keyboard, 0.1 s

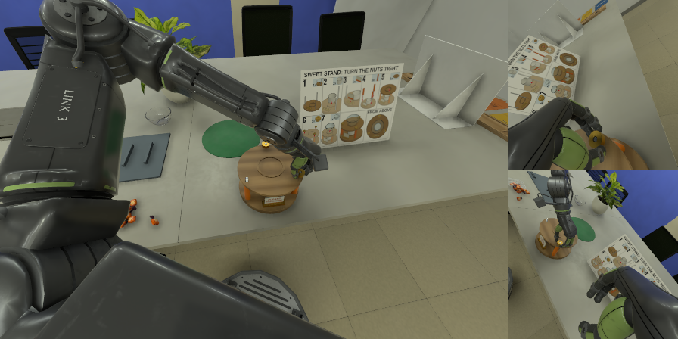R 436 166 191, 1 100 -3, -63 2 77, 36, tips 15 21 125, 23 72 125, 6 73 125, -10 40 66, -22 39 60. L 132 382 307, -2 100 0, -84 -2 -55, 19, tips 16 -30 124, 25 -63 126, 7 -64 125, -10 -40 61, -21 -40 55. Base. Head 20 50. Camera 511, 0 77 64, 100 0 0

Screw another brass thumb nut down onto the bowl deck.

L> e7 x15 ring 0 0 -2 little 0 -1 -2
